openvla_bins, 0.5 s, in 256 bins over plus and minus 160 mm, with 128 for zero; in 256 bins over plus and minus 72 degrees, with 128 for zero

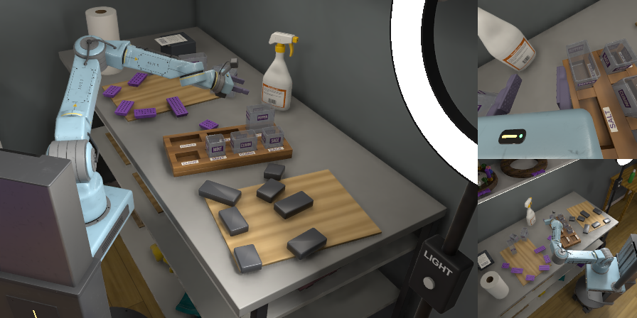R 20 -231 1620, 89 22 41, 21 60 -77, 61. Base. Camera 936, 3 -81 -59

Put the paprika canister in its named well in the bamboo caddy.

117 108 154 127 130 139 217 128 128 128
